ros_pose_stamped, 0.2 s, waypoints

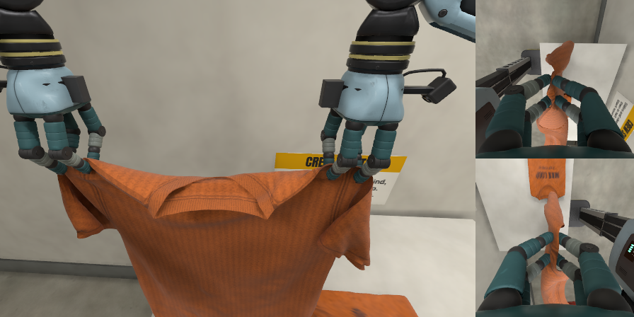R 403 -135 1487, -4 -1 -100, -100 -1 4, 0, tips 20 -8 131, 19 6 133, -19 2 131, -19 -12 131. L 403 262 1488, -4 0 -100, 100 0 -4, 0, tips 17 3 130, 19 -12 132, -19 -9 131, -19 7 130. Base. Head 3 32. Camera 138 5 1664, 85 4 -52, 5 -100 0
right_pose: {position: {x: 0.4026, y: -0.1355, z: 1.4871}, orientation: {x: 0.710, y: -0.704, z: -0.012, w: 0.016}}
right_gripper: {position: 0.0000}
right_thumb: {thumb_x: 0.0203, thumb_y: -0.0082, thumb_z: 0.1307}
right_index: {index_x: 0.0186, index_y: 0.0064, index_z: 0.1328}
right_middle: {middle_x: -0.0186, middle_y: 0.0024, middle_z: 0.1313}
right_ring: {ring_x: -0.0186, ring_y: -0.0125, ring_z: 0.1308}
left_pose: {position: {x: 0.4032, y: 0.2623, z: 1.4878}, orientation: {x: -0.709, y: -0.705, z: 0.013, w: 0.016}}
left_gripper: {position: 0.0000}
left_thumb: {thumb_x: 0.0174, thumb_y: 0.0028, thumb_z: 0.1298}
left_index: {index_x: 0.0186, index_y: -0.0118, index_z: 0.1317}
left_middle: {middle_x: -0.0186, middle_y: -0.0086, middle_z: 0.1308}
left_ring: {ring_x: -0.0186, ring_y: 0.0066, ring_z: 0.1296}
base: {forward: 0.0000, left: 0.0000, turn_left: 0.000}
head: {pan: 0.052, tilt: 0.551}

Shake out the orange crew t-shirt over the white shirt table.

right_pose: {position: {x: 0.3848, y: -0.1367, z: 1.4465}, orientation: {x: 0.702, y: -0.703, z: -0.080, w: 0.084}}
right_gripper: {position: 0.0005}
right_thumb: {thumb_x: 0.0184, thumb_y: 0.0225, thumb_z: 0.1099}
right_index: {index_x: 0.0186, index_y: -0.0387, index_z: 0.0910}
right_middle: {middle_x: -0.0186, middle_y: -0.0384, middle_z: 0.0933}
right_ring: {ring_x: -0.0186, ring_y: 0.0300, ring_z: 0.0978}
left_pose: {position: {x: 0.3855, y: 0.2630, z: 1.4480}, orientation: {x: -0.704, y: -0.701, z: 0.079, w: 0.081}}
left_thumb: {thumb_x: 0.0185, thumb_y: -0.0249, thumb_z: 0.1084}
left_index: {index_x: 0.0186, index_y: 0.0321, index_z: 0.0954}
left_middle: {middle_x: -0.0186, middle_y: 0.0329, middle_z: 0.0963}
left_ring: {ring_x: -0.0186, ring_y: -0.0328, ring_z: 0.0964}
base: {forward: 0.0000, left: 0.0001, turn_left: 0.000}
head: {pan: 0.052, tilt: 0.554}
